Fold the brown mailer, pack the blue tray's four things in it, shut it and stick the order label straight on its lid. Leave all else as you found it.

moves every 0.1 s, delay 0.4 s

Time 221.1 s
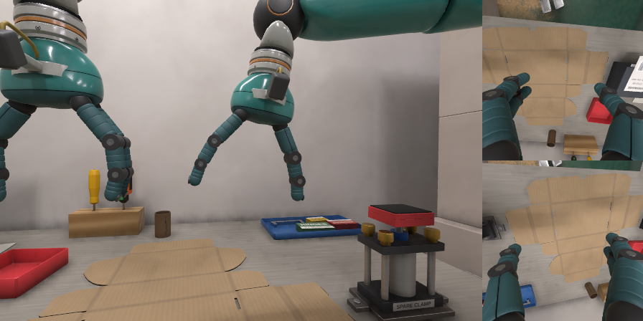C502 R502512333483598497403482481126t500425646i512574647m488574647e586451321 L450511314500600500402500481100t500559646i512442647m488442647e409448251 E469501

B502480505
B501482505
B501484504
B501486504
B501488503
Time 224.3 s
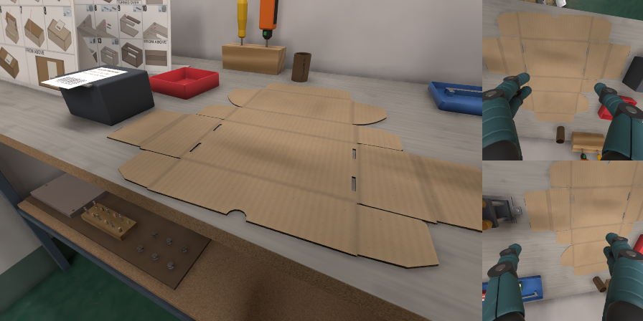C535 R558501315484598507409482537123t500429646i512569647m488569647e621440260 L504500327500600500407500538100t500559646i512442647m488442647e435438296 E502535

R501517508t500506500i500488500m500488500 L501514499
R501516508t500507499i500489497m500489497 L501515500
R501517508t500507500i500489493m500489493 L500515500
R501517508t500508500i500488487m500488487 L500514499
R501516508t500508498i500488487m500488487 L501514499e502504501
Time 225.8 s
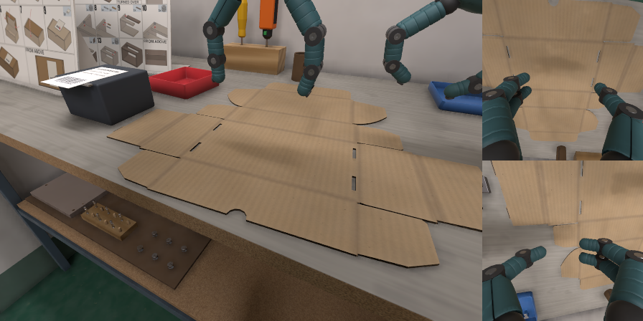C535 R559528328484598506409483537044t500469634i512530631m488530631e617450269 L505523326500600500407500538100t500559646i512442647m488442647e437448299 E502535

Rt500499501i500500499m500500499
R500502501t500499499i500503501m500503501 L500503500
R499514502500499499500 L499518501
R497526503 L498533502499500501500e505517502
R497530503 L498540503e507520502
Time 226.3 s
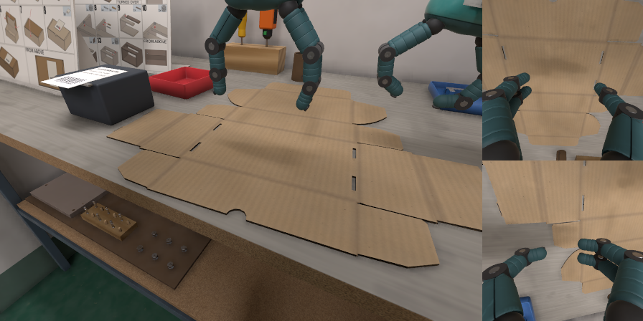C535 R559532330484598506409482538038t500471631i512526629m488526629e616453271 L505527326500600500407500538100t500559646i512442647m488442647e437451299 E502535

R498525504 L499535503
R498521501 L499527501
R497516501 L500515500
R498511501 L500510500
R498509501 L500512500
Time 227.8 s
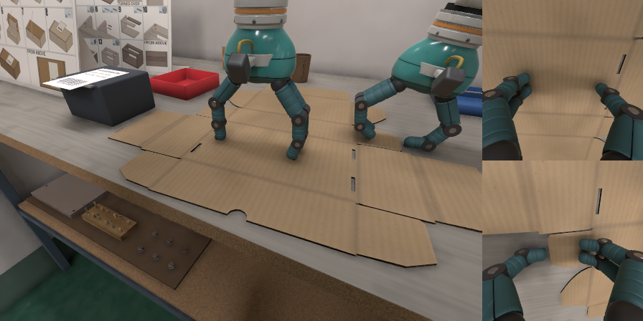C535 R557549332485599506408484536044t500469628i512530631m488530631e611462277 L505546328500600499407500538101t500561645i512443646m488443646e439462301 E502535

R494501504t500504502
R494493504t500506501
R493483504t500507501 Lt500496502
R488475507t500509499e495485503 Li500497501m500497501
R481473511t500511497e490486507 Lt500495502
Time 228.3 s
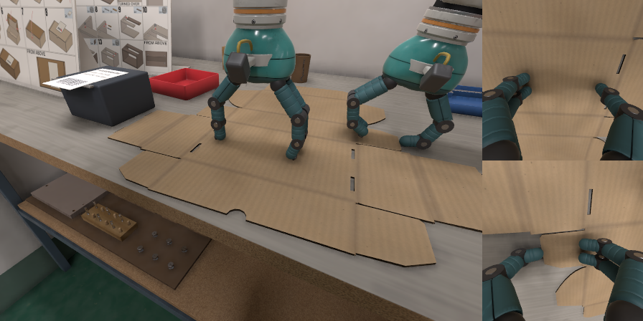C535 R555549333486599506408485537049t500464630i512530631m488530631e610462278 L505546328500600499407500538101t500560645i512443646m488443646e439462301 E502535

R474479513501500503500t500513496e487493510
R469489514502500506500t500515495 Li500497500m500497500
R465502515505499514500t500517495 Lt500494501
R465516514508499522500t500515498
R474529511509500523500t500505503 Lt500493501
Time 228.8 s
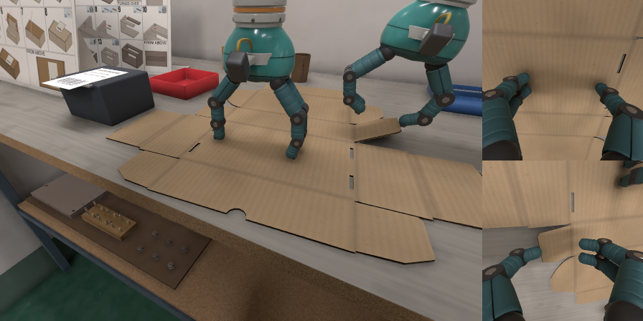C535 R550537336485599506408484537053t500460632i512530631m488530631e607457280 L504546328500600500407500537102t500561646i512442647m488442647e439462301 E502535

R480520511509500521500t500499503
R488511507506500513500t500497503
R497501503t500495503
R508483498500500499500t500495503
R518468493498500495500t500494502e510474491 Lt500493501i500499500
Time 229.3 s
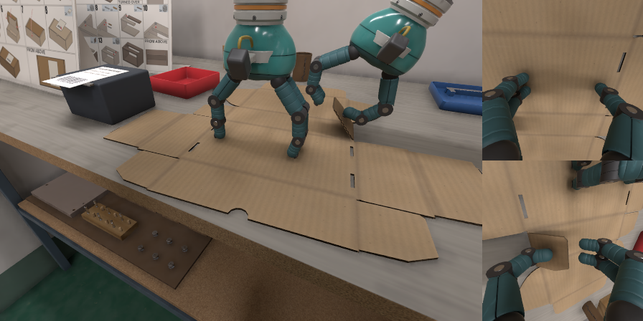C535 R535542341458589516417455533035t500478626i512530631m488530631e608464280 L504545328499600499407500537102t500560646i512441647m488441647e439461301 E502535

R528468486496500491500t500495501e512469488 Lm500499500
R533479478494500488500e513473485
R526492467494500488500t500499499e513480485
R515498460495500489500e512484485 Li500500501
R504504455496500491500t500500499e509489488 Lm500500501
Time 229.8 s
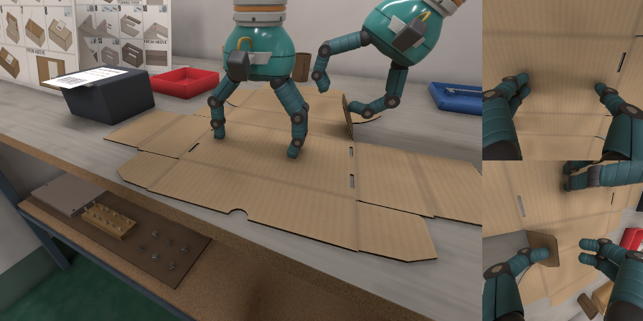C535 R540533338458589517417455532043t500470631i512530631m488530631e613461275 L504546328499600500407499537102t500560646i512441646m488441646e439462301 E502535

R496505454497500494500e507491490 Li500501501
R492510453497500495500
R491509453497500495500 Lt500493501m500501500
R492509455497500495500 Li500502500
R492512457497500495500 Lm500502500
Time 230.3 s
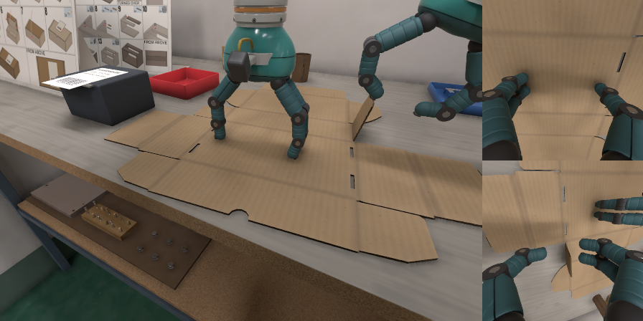C535 R547531316475596511411473535044t500469629i512530631m488530631e619452267 L505546328499600500407500537102t500559645i512440647m488440647e440462301 E502535

R492518466498500496500
R491523476 Li500503501
R491527483e494514510 Lm500502501
R492526488499500500500 Lt500492501
R494521494 Lm500503501
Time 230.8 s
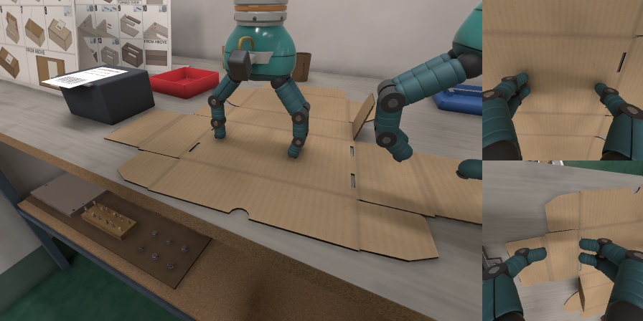C535 R543537292484598507409482536044t500469629i512530631m488530631e620453267 L505545328499600500407499537102t500560645i512441646m488441646e440462301 E502535

R497516500 Li500504501
R499509502
hold
Rt500499502 Lm500504502
Lt500491502i500504502
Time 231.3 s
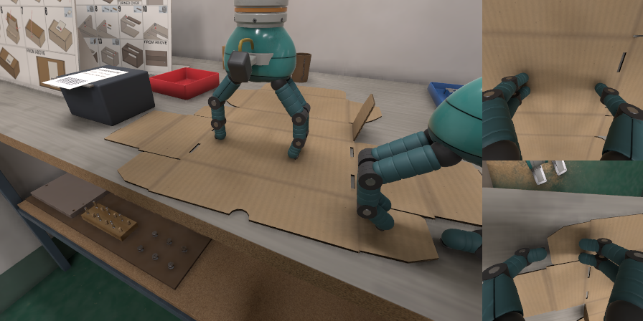C535 R539548286484599506408483537044t500469629i512530631m488530631e617460272 L505546328499600500407500537102t500560645i512441646m488441646e440462301 E502535

R499503502
R497503504500499501500t500499503 Li500505501m500504501
R494502507500498501500t500499503 Li500505501
R493502509500498501500 Lt500493501i500502500m500502500
R493502509500498501500 Li500504501m500503501
hold
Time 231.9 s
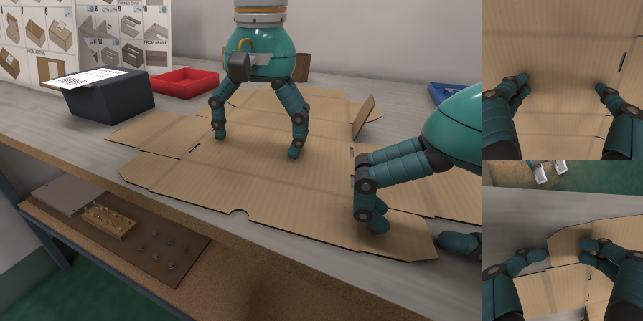C535 R539549286485599506408484537044t500469628i512530631m488530631e616461273 L505546328500600500407500537102t500560645i512441647m488441647e439462301 E502535

R496501508t500504502 Lt500494501i500503501m500503501
R496493507501499502500t500506502 Lt500495500i500502500m500502500
R495482507t500507501
R489475507t500510499 Lt500495501
R481474508t500511497 Lt500496501
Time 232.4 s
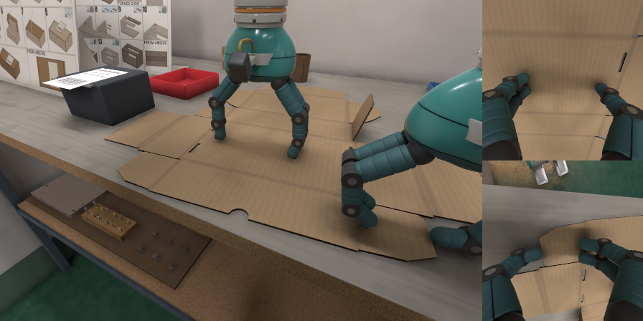C535 R537548288486599505407485535049t500464630i512530631m488530631e614461275 L505546328500600500407500537102t500561645i512442647m488442647e439462301 E502535

R474481511501499503500t500513496e484490513 Li500501501m500501501
R471489513502499506500t500513496 Lt500496501
R468501514506499514500t500514496
R468513515509499522500t500514498 Lm500497500
R472526513508499524500t500507503 Lt500497501i500495500
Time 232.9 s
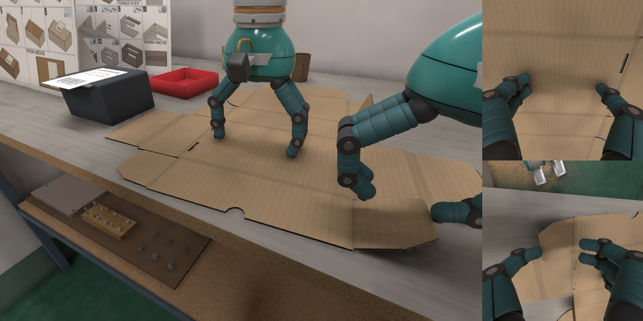C535 R532538290485599505407484534050t500463632i512530631m488530631e610455277 L504546328500600500407500537100t500562645i512445646m488445646e439462301 E502535

R477526511507499522500t500499505
R488511506505500514500t500497504 Lm500497500
R498500502502500505500t500495504
R509480498499500498500t500494503
R521464494497501493500t500494502
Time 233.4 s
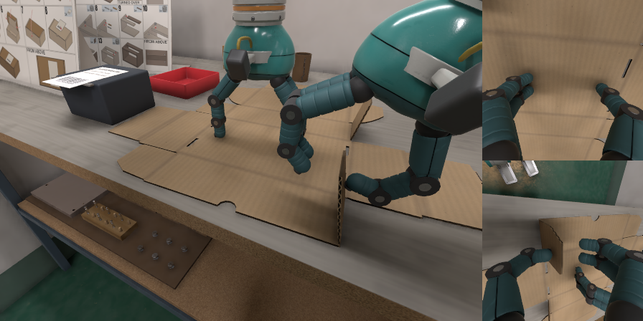C535 R517541295458589515416455530035t500478626i512530631m488530631e613466276 L505545328500600499407501537097t500561645i512447646m488446647e439462301 E502535

R533464491495502486500t500495501
R538473490493502482500t500497499e504462489
R526485493494501487500
hold
hold
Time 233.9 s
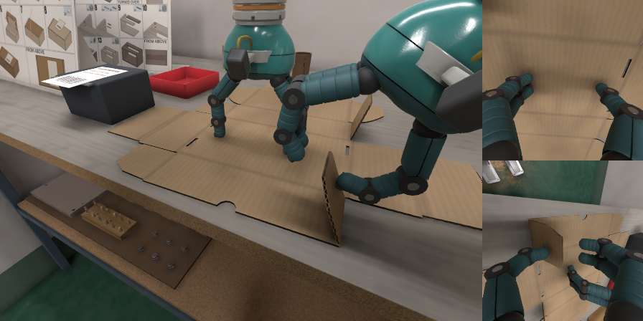C535 R519535295455588517418452531041t500472631i512530631m488530631e616460272 L505545328500600500407500537097t500561645i512447646m488446647e439462301 E502535

hold
hold
hold
R501501502
hold
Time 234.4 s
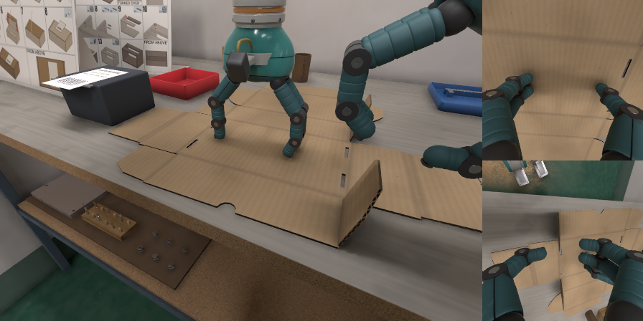C535 R530528292471595511411469535044t500469630i512530631m488530631e617451269 L505546328500600500407500537097t500561645i512447646m488446647e439462301 E502535

R501501502
hold
hold
hold
R501497513499501497500t500496504i500508508m500508508 L498500498499501501500t500488501i500503501m500504501
R502493526498501495500t500491511i500516516m500516516 L496486501499502501500t500478501i500510501m500511501
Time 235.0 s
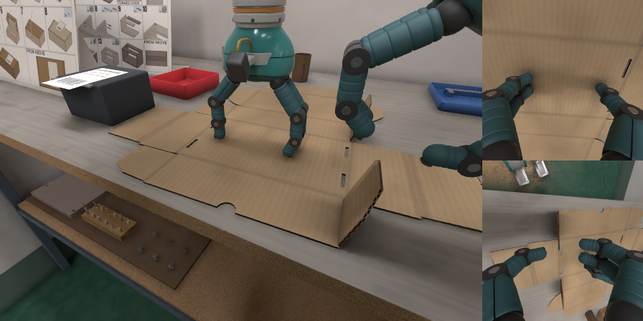C535 R531528292472595511411469535044t500469630i512530631m488530631e617451269 L505546328500600500407500537097t500561645i512447646m488446647e439462301 E502535

R501490530497501494500t500477515i500523514m500523514 L494474507500502501500t500470499i500519500m500519500
R501490529497502494500t500477511i500516507m500516507 L492471510500502500500t500474497i500519499m500519499e494482498
R500492528497502494500i500512502m500512502 L487481515499501498500t500510499i500500499m500500499e490490499
R498494529497501493500 L483491522498500497500t500511499i500502489m500502491e488499499
R492500528497501493500 L479500526498500496500t500506493i500504484m500505484
R486505526497501493500t500499499 L479502527498500496500t500492487i500508486m500508485
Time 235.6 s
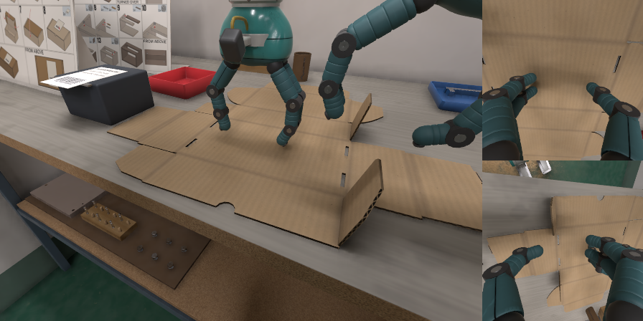C535 R531524302479597508410477537079t500454643i512549646m488549646e612448274 L502538330499600499408500539061t500537646i512459647m488458647e437457300 E502535

R487509517498500495500t500499500 L484503520498500497500t500489486i500502493m500502493
R493505507 Lt500492491i500499500m500499500
L500501501t500492501i500504499m500504500
R501501499500500500500 Lt500505504i500502499m500502498
Lt500502499m500502498
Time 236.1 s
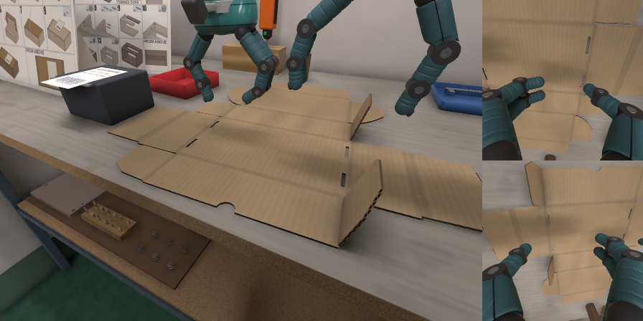C535 R528523316491600503409491540098t500442645i512557647m488558647e599449284 L493535342506600496408507540051t500536636i512469632m488469632e431459300 E502535

Lt500500496i500502499m500502498
R497502502 L497500503t500500496i500499500m500499500
R490506506499500498500 L491501511500500498500t500499499i500502500m500502500
R483511510498500496500 L485503519499500497500t500500499i500499500m500499500
R479516512497500495500 L481504525498500496500
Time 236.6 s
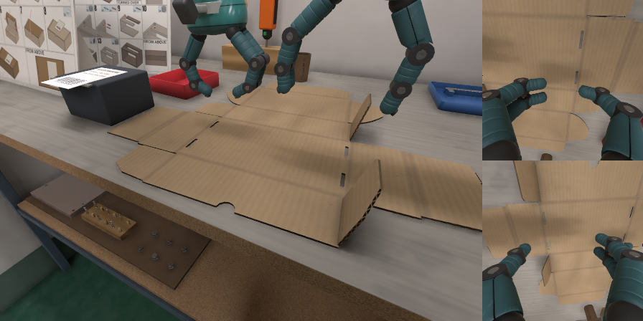C535 R527524317492600503409491539099t500441645i512558647m488558647e598449284 L492535343506600495409508540046t500533634i512470631m488470631e431459300 E502535

R480519512498500495500 L481503526499500496500m500499500
R485523509499500497500 L483506524499500496500
R491527505500500498500 L487510521499500497500
R497530502 L492515516
R500528501500500500500e495513502 L496518512500500499500
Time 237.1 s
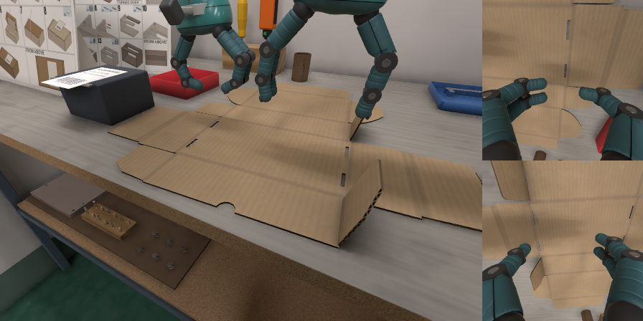C535 R520529322498600500408498540099t500441645i512558647m488558647e585453291 L486535351511599494409513540044t500531629i512470630m488470630e430463300 E502535

R501520500 L499520509
R500512500 L501519506
R499510499 L502517503
R499508500 L502514502
R500511499 L502512501
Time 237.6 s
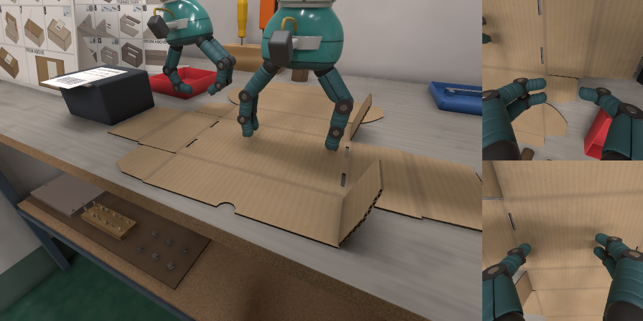C535 R516542324501600499408501540099t500441645i512558647m488558647e580460293 L481541360515599492410517539044t500531629i512470630m488470630e436470300 E502535

R501513499i500502500m500502500 L501508501
R501513499 L501504501
Ri500503500m500503500 L501504501
Lt500501501
Rt500502501i500504500m500504500 Lt500501502
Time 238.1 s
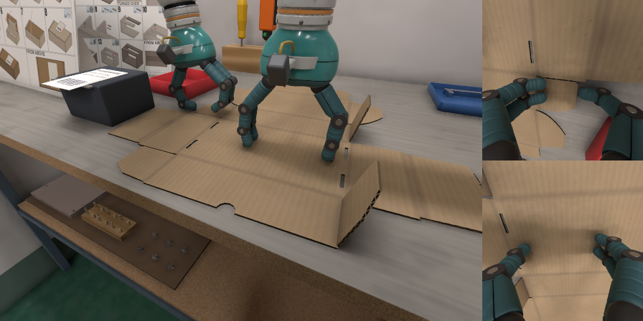C535 R516546324500600500408500540099t500440645i512556646m488556646e580462294 L481550362515599492410517540044t500531629i512470630m488470630e442476300 E502535

L502503500t500501503
Ri500505500m500505500 L505502499
L508502497
Rt500503501i500506500 L510503496
Rm500506500 L510503496t500499502
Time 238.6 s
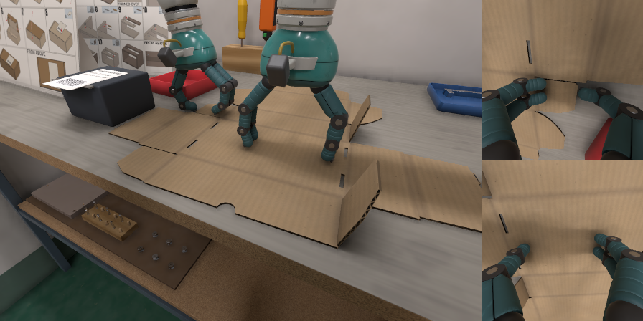C535 R516546324500600500408500540099t500440645i512556646m488556646e580462294 L481550362515599493410516539044t500531628i512470630m488470630e443476300 E502535

hold
Ri500506500m500506500 L507500498t500495501
Ri500507500 L508490497t500494501
L511480497t500492500e497485502
Rt500503501 L516474495499501499500t500489498e500481502
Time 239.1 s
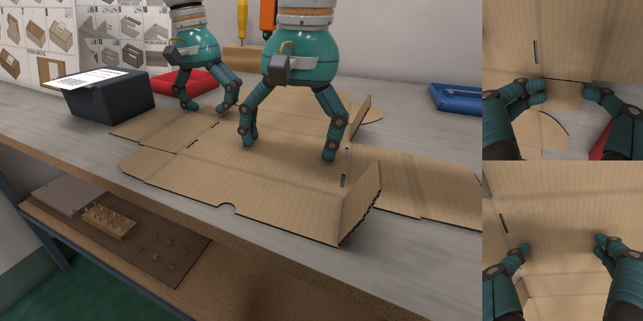C535 R516546324500600500408500540100t500440645i512556646m488557647e580462294 L484549361514599494409515539049t500536630i512470630m488470630e442475300 E502535

Ri500508500m500502500 L523476493499501498500t500487496e504484501
Rt500504501m500497500 L531484490498501496500t500486495e507491501
Ri500509500 L535494487496501492500t500485495
L537508485492501484500t500487497
Rt500505502m500498500 L533521488489501478500t500493502
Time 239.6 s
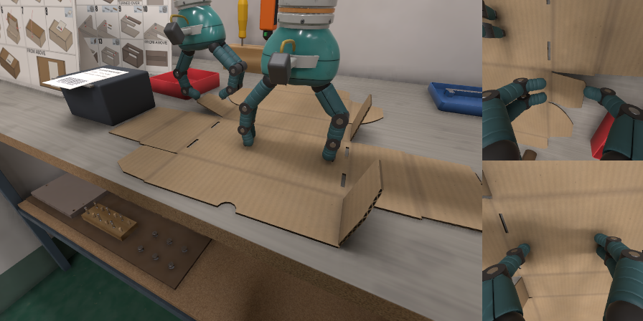C535 R516545324500600500408500540102t500440645i512556647m488562647e581462294 L486540360514599493409515539052t500539633i512470630m488470630e441470301 E502535

Rt500505501 L524525492489500477500t500501504
Ri500508499 L518517494493500482500t500503503
Rt500505501 L509510496496500491500t500505503
L500496501499500498500t500505502
Rt500506501 L488477506501500503500t500505501
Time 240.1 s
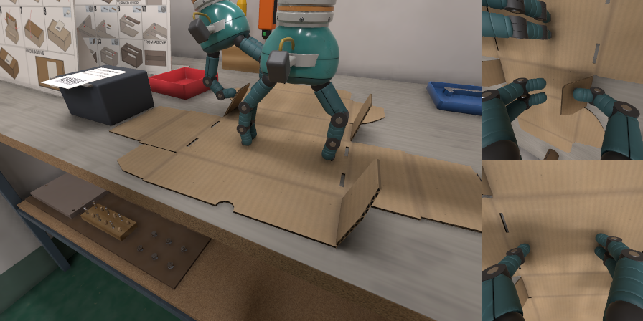C535 R516545324500600499408500540101t500440645i512558647m488559647e580462294 L502540354537591482416541536036t500523627i512470630m488470630e443473300 E502535

L474465510503500507500t500505500
Ri500502500 L461470511505500511500e475470502
Rt500507502i500495501 L456484505506500513500e468474501
Ri500493501 L461495491504500511500
Rt500506501i500498500m500499501 L466503478503500509500
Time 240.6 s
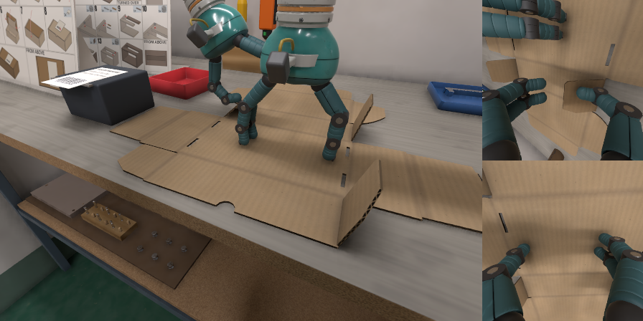C535 R516545324500600500408500540105t500439645i512565646m488558646e580462294 L500535354543588480419547535043t500530630i512470630m488470630e440473300 E502535

Rt500508501i500496501m500496501 L467507469503500507500
Rt500511501i500495502m500495502 L468509462502500506500
L468510458502500506500e455487482
Rt500510501 L469510458502501506500e461486481
Rt500511501i500494501m500494501 L475515462501501505500
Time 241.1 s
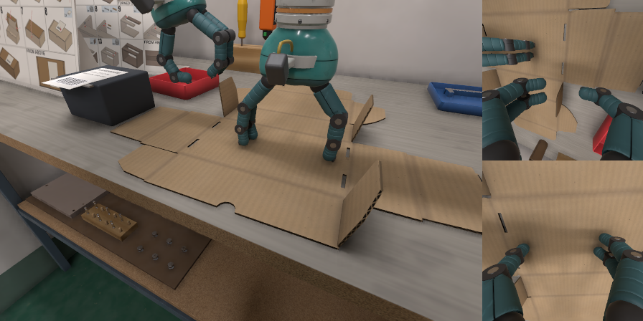C535 R516545324500600500408500540105t500438645i512563646m488557646e580462294 L481531349526596488412529538044t500531630i512470630m488470630e422465299 E502535

Rt500512501i500493501m500493501 L482523469500500503500
L489527477500500502500
Rt500512502i500494501m500494501 L494529483
Rt500511502m500495501 L499526489
Rt500510502i500495501m500496501 L501519495
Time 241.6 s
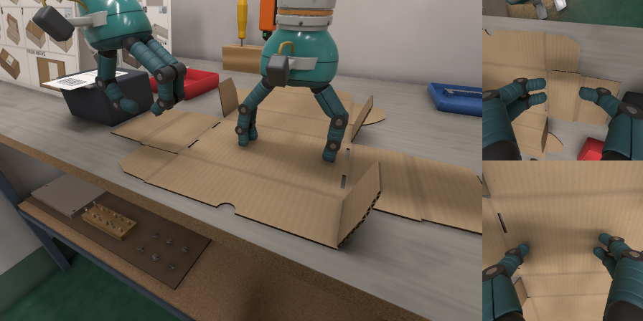C535 R516546324500600500408500540104t500438645i512563647m488557646e580462294 L464539326516598493410518539044t500531630i512470630m488470630e397460288 E502535

Rt500509502i500496501 L502511499
Rm500497501
Rt500508501i500497501 Lt500500501
hold
hold
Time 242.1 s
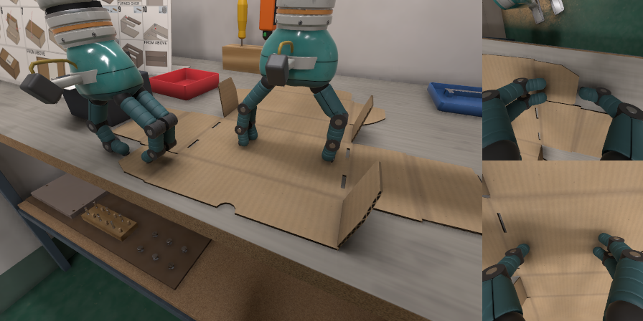C535 R516546324500600500408500540103t500439645i512562647m488556646e580462294 L463550320515599493410516540044t500531629i512470630m488470630e395464287 E502535

Rt500507501m500498501 L504503500
L508503500499501499500
L510502499t500499502
L511502499499501499500t500499502e507499505
L510503499
L509503500t500495501
L508495500t500493501
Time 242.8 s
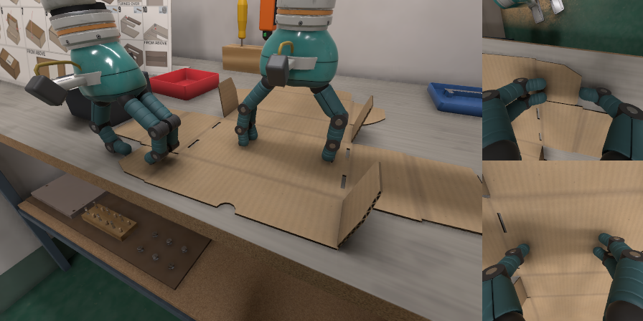C535 R516546324500600500408500540103t500439645i512562647m488556646e580462294 L464550320514599493410516540045t500532629i512470630m488470630e396465288 E502535

L509485499t500491500
L513476497t500489498
L519473493t500487497
L526480489499501497500t500485496
L531489486498502495500t500484495
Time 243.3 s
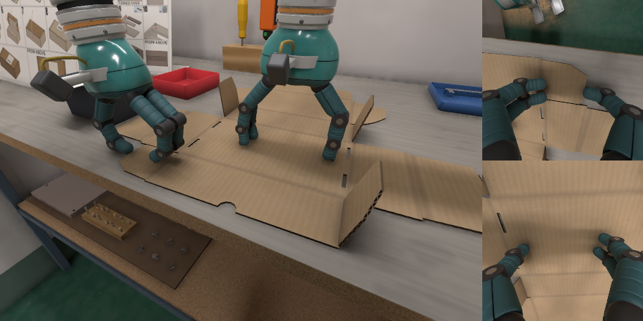C535 R516545324500600500408500540103t500439645i512562647m488556646e580462294 L466548320514599492410515540051t500538632i512470630m488470630e398463289 E502535

Rt500506501 L529500487494501489500t500492497
Ri500499500 L525506490491500481500t500503500e494518497
L521515491490500479500t500506501
Rt500504501m500500501 L520519492491500480500t500506501
L514515495494500487500
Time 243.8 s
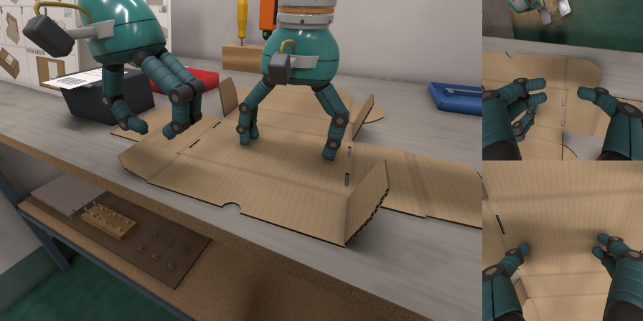C535 R516545324499600500408499539102t500440645i512561647m488555647e580462294 L475538315517598492411519541039t500526629i512470630m488470630e399459290 E502535

Rt500503501i500501500m500501500
L496489503500500500500
Rm500502500 L488474505501500503500
L481471507504500508500
L475477506506499513500e495469497
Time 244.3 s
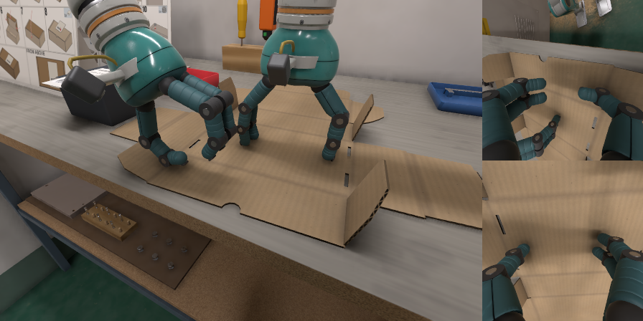C535 R516545324500600501408499539102t500439645i512561647m488555646e580462294 L487544309547585477422552535044t500531629i512470630m488470630e397472288 E502535

Rt500502501 L472483505507499516500e497469497
L472488505507499517500
L481492505505499512500
hold
L499501501
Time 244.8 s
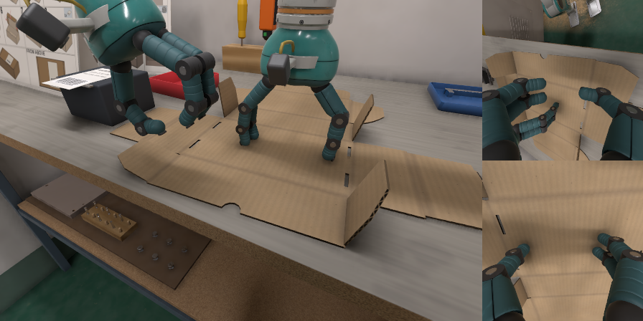C535 R516545324500600500408500539102t500439645i512561647m488555646e580462294 L479533312537591483417541537044t500531629i512470630m488470630e394462286 E502535

hold
hold
hold
hold
L500502502
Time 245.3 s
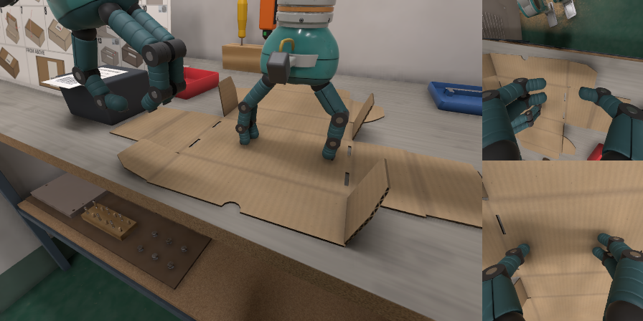C535 R516545324500600500408500539102t500439645i512561647m488555646e580462294 L471529313522597490411524539044t500531629i512470630m488470630e393455285 E502535

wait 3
L495507517499500499500
L490514531
L486525528501500504500
L485533515503500508500
L490535501503500506500e504510503
L495531493e500509500
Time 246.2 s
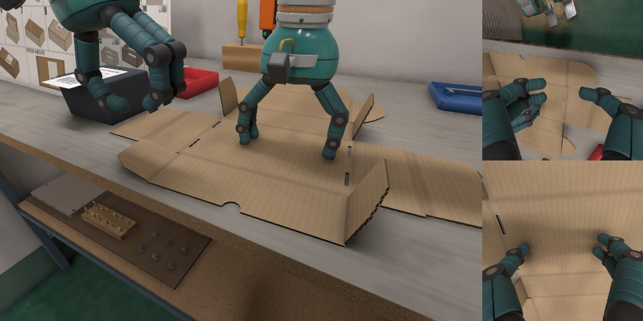C535 R516545324500600500408500539102t500439645i512561647m488555646e580462294 L470530316522597489411525538044t500531629i512470630m488470630e394456286 E502535

L499519494
hold
hold
hold
hold
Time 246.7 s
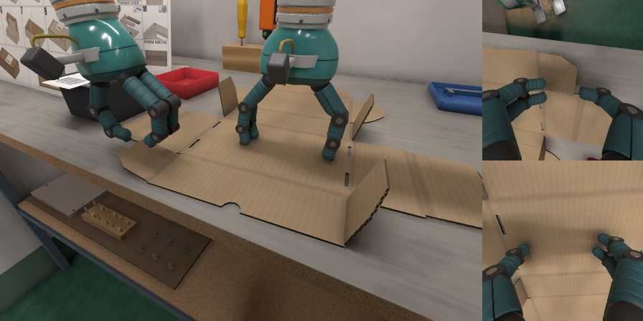C535 R516545324500600500408500539102t500439645i512561647m488555646e580462294 L464546321515599492410517539044t500531629i512470630m488470630e396462288 E502535

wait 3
L503500499
L507500498
L510500497
L510500497
Lt500497500
L506499498t500494499
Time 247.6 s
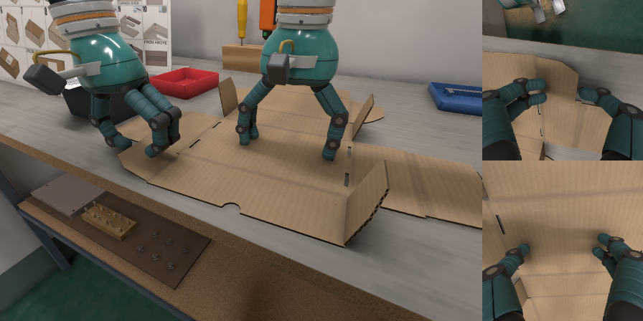C535 R516545324500600500408500539102t500439645i512561647m488555646e580462294 L465547320515599492410517539044t500531629i512470630m488470630e396463288 E502535

L508491497t500492499
L511481495t500491499
R501513498 L517479492t500490499
L522483489t500489498
L526492487497500495500t500489498
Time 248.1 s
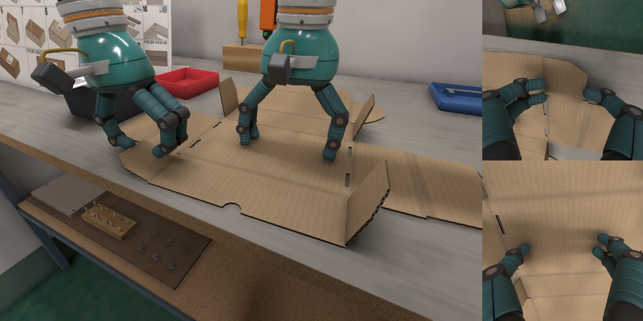C535 R516545324500600500408500539102t500439645i512561647m488555646e580462294 L467547319514599493409516539050t500537630i512470630m488470630e398463288 E502535

L527503486495500491500t500490500e505507504
L524508490493500485500e498514500
L522509492491500481500t500498501
L519514493492500481500t500501501
L517518494493500484500t500502501
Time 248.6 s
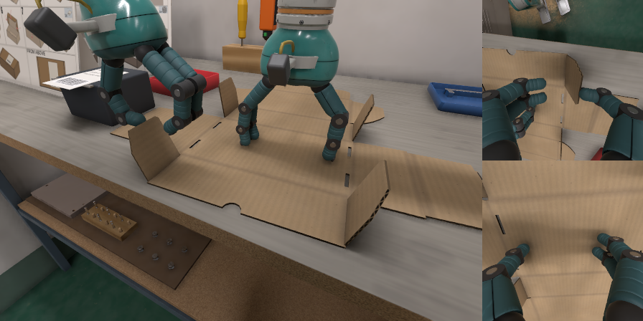C535 R516546324500600500408500539102t500439645i512561647m488555646e580462294 L475537315517598492410519539042t500529628i512470630m488470630e400459290 E502535

L511513497496500490500t500503501
L503503500t500504501
L495486503500500501500t500504501
L487473505501500504500t500504500
L478471507504500509500t500503500
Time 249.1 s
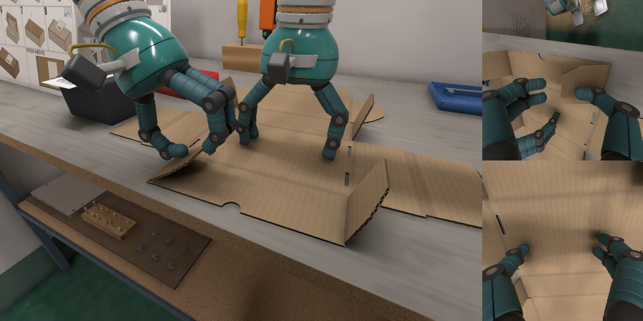C535 R516545324500600500408500539102t500439645i512561647m488555646e580462294 L488544310546586478421551533039t500526629i512470630m488470630e397472288 E502535

L472478507506501513500
L470484507507500516500e498471497
L471489506507500517500
L482494504504500511500
L493499502501500504500
